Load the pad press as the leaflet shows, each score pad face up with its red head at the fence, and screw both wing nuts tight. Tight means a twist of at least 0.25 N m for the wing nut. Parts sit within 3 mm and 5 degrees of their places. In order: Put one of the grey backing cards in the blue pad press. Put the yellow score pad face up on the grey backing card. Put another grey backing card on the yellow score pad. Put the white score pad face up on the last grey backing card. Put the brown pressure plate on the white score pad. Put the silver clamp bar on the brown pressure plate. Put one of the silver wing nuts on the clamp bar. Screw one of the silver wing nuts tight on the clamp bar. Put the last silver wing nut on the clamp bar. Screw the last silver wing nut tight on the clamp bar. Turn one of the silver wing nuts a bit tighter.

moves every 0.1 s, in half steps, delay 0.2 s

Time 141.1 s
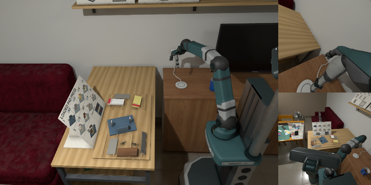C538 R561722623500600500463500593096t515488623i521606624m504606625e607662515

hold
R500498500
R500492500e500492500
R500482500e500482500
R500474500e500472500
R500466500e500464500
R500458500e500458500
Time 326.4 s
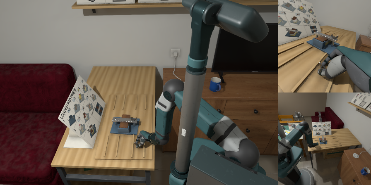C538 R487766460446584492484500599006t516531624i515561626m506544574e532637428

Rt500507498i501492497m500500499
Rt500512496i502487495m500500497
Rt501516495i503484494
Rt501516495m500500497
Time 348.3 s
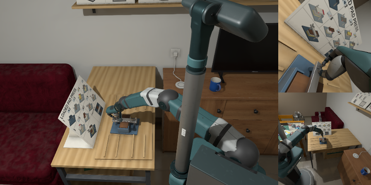C538 R450749502511596525408500540008t514530623i516563624m507544567e527651428

R505500503473546521500t502497501i500501500m500500501
R507500505476546524500t502500500m500500503
R507500505479544524500t503500500m500500504
R505500503482540521500
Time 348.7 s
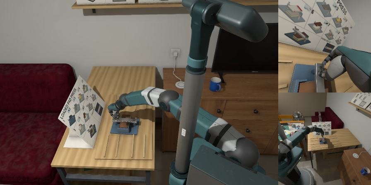C538 R450748502501600502427500569011t512527624i516564625m507544566e528653430

R507502502484534522500t504501500
R507502502489532520500t504503500i500498500
R506502500489530520500i500497500m500500499
R506502500489528520500t505504500m500500498
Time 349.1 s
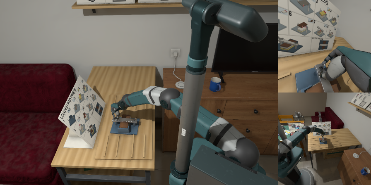C538 R450748502481598490452499588012t511528623i516564625m507544569e530651431

R507502502490528522500t505502500i499498499
R508502501491526524500i499499499
R508502501493526525500t506501501i499500500
R508504501494526527500t506500501i499500500m500500502
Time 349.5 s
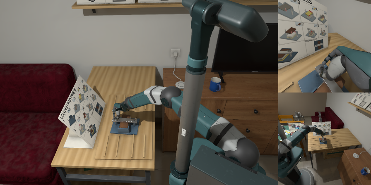C538 R451748502463592489470500595011t509528623i516564625m507544568e530648431

R508504501494524527500t507499501i499500500
R508506501495522528500m500500503
R508506501495520528500i499500500
R508506501495518525500m499500502
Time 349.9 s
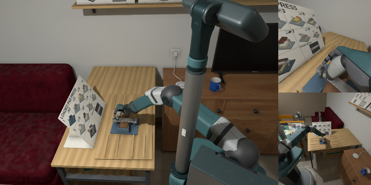C538 R451748502444583494487499599011t507529623i516565625m507544570e531647431

R508506501497514518500
R507506502
Rm500500501
R505504503498502501500t508498501
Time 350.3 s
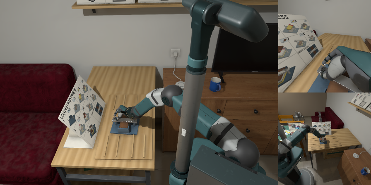C538 R451748502433574498496499600011t507529623i517566626m506544571e531647431

hold
Rm500500501
R500500500500500500500
hold
hold
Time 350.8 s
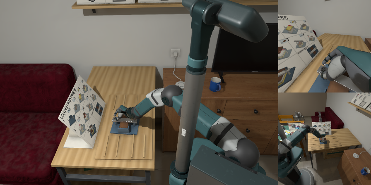C538 R451748502433574498496499600011t507529623i517566626m506544572e531647431

hold
Rt509497502i499500500
Rt509493502i499503500m500500501
Rt509489502i499508500
Rt509487502i499511500m500500501
Rt510487501i499511500m500500501
Rt503494500i499508500
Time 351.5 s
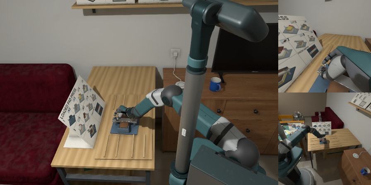C538 R450748501433574498496499600018t510523624i516570626m506544573e531647431

Rt500498500i499502500
Ri500499500
hold
hold
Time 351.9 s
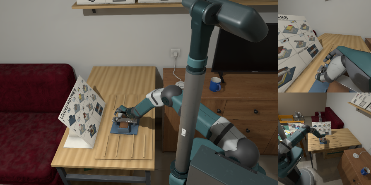C538 R451748502433574498496499600031t515515625i515578626m506544574e531647431

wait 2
R503494500
R506488500499500498500
R509476498503496495500
R514468488509490489500
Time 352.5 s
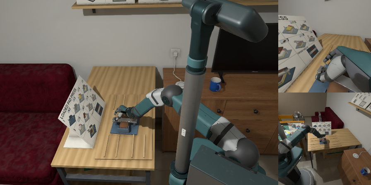C538 R451747502433574498497499600030t515516625i515578626m506544574e531647431

R524468473520480480500
R537476460530470471500
R544482451537462463500
R546488444541456459500
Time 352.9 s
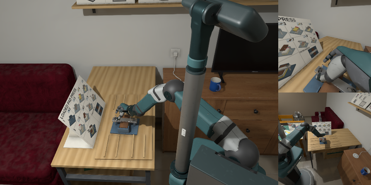C538 R457741497444583501481487597030t515516625i515578626m506544574e534636429

R548490439543454458500
R550492438541454456500
R550492438543454455500
R550494438544454456500
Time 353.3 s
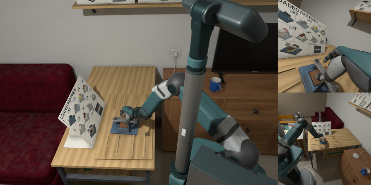C538 R468739487466593513450471581030t515516625i515578626m506544574e536627425

R550494438545454458500
R552494438544454456500
R552496438544454456500
R554498440545454458500
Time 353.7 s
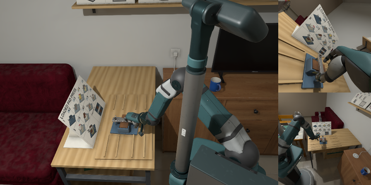C538 R480738475488592537417470547030t515516625i515578626m506544574e539618420

R552498441544456459500
R549498447541460464500
R540498460532470472500
R524498476520480483500
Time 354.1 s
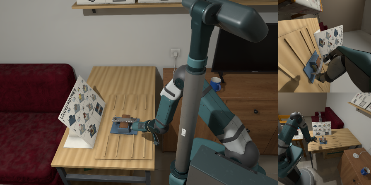C538 R492736464497577564401489509030t515516625i515578626m506544574e540612415

R512500489509490489500
R505502496
hold
hold
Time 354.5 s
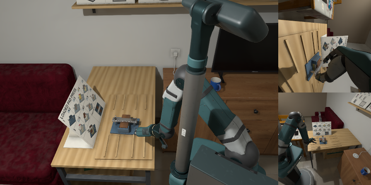C538 R496736459497568573400500495030t515516625i515578626m506544574e540611413

hold
B504500504
B512500511
B520500519
B528501527
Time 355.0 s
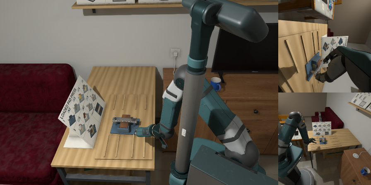C538 R496736459496568573400500494030t515516625i515578626m506544574e541611413

R500500500 B536501535
B544502540
B550502546
B555503552
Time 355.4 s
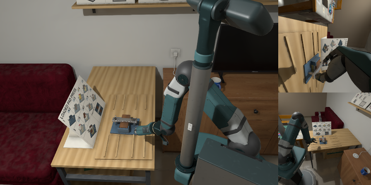C538 R495736463490568572401500486030t515516625i515578626m506544574e543611420

B560503556
R499500498 B564503559
B567504562
B570504566
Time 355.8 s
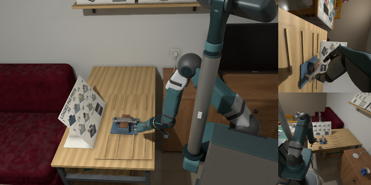C538 R492736470477568569405500468030t515516625i515578626m506544574e547611438

R499500498 B571504566
B571505567
B570505565
B568504561
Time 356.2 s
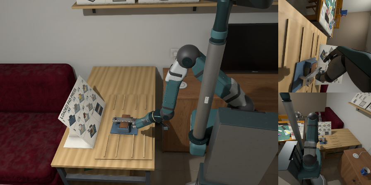C538 R488736476465568564413500451030t515516625i515578626m506544574e548611451

B565504559
B560504557
B557503552
B551503546
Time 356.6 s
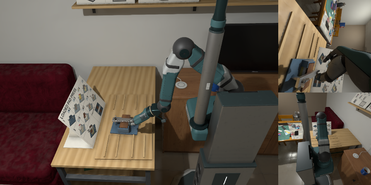C538 R481736481452568555425500434030t515516625i515578626m506544574e544611473

B545502541
B537502534
B530502527
R500500500 B522501520
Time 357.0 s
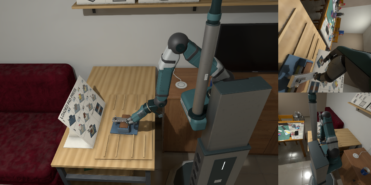C538 R477736485446568549433500426030t515516625i515578626m506544574e541611482

B513501510
B505501505
hold
hold
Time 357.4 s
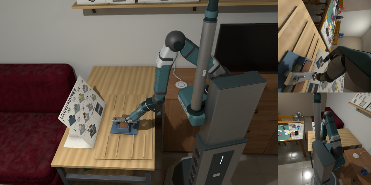C538 R475736487444568546437500423030t515516625i515578626m506544574e539611488

hold
hold
hold
hold
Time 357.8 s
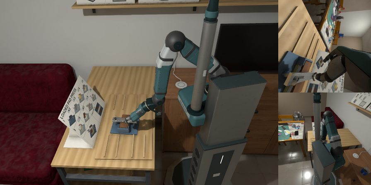C538 R475736486443568546437500422030t515516625i515578626m506544574e539611488

hold
hold
R513512521503502503500 B500500500
R526526541504506505500
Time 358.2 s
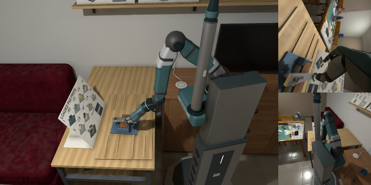C538 R475736486443568546437500422030t515516625i515578626m506544574e539611488

R532536555504508507500
R533540556507510508500
R523538538
R509532516
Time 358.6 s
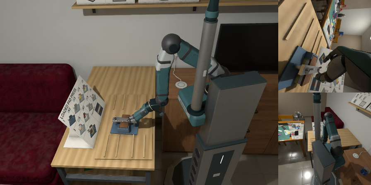C538 R480742494443565550434500425030t515516625i515578626m506544574e535615491

R502526506
R500518503t500506500i500494500
R500510500t500503500i500497500
Rt500508499i500493499m500500499
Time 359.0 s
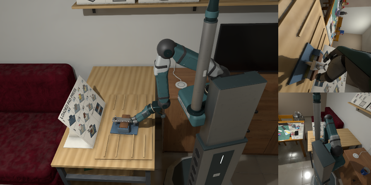C538 R482748498443563553432500426030t515516625i515578626m506544574e529623493

R500500500t500505500i500494500m500499500
Rm500500501
Rt500503500i500496500m500500501
Rt500503499i500497499
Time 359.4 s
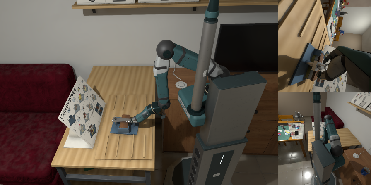C538 R482749498443563553432500426019t515523624i515570625m506543574e529624493

Rt501509498i501491498m500500498
Rt500502500i500497500m500500499
Rt500506499i500494499m500500498
R500500500497502500500t501509498i501492498m500500497
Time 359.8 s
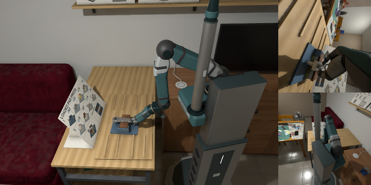C538 R482749498443563553432500426011t515528624i516564625m506543573e529624493

R498498501489508491500t501508498i501494498
R494494502477516480500m500500497
R493494504469524474500t501504500i500499500m500500497
R493494504465530472500t500501500i499502501m500500497
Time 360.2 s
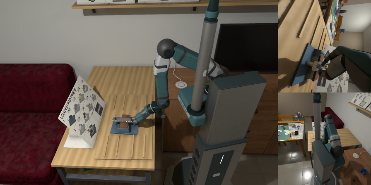C538 R482749498451571550428499431006t515530623i517560623m506543570e531621494

R493494504464536473500t500499500m500500497
R492494507463538476500t501499500i499503501m500501499
R495496507464540481500m500500501
R495496507464542483500i499503500m500500502
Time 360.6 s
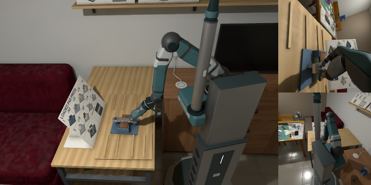C538 R482749498475588539415499448008t514529624i516561624m506543567e535615495

R495498507465544488500m500500503
R497498508467546492500t502501500i499503500m500500503
R498498510471542494500
R498498510473538497500t503501500m500500502
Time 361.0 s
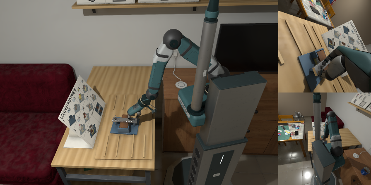C538 R482749498496599516402499482011t512527624i516564624m506544570e537612498

R499498508476534500500t503502500i499501501
R501498507479532500500t504503500i500500501
R502500509480530501500m500500499
R502500509480530504500
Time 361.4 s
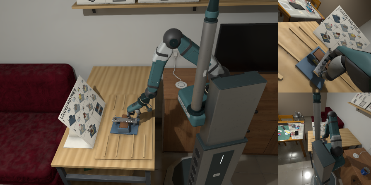C538 R481749498500600500400500505012t510526624i516564625m506544572e537612499

R502500509480532504500t506502500i499501500
R502500509478532506500
R504500507480530507500m500500501
R505502509480528507500
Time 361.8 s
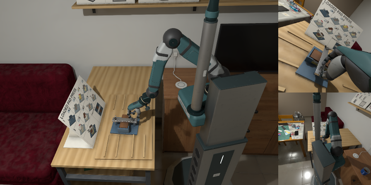C538 R481748498495599485404500528012t509527624i517564625m506544571e537612500

R505502509480526507500t507501500i499501500
R504502507482524507500m500500501
R502500509
R502500509496506501500
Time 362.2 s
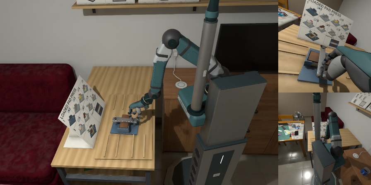C538 R482749498486595473411500546012t507527624i517564625m507544571e536614501

Ri498502500
hold
R501500502500500500500m500500501
hold
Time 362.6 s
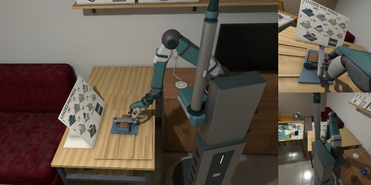C538 R481748498483594470413500549012t507527623i517564625m507543572e536614501

R500500503
hold
R500500500500500500500
hold
hold
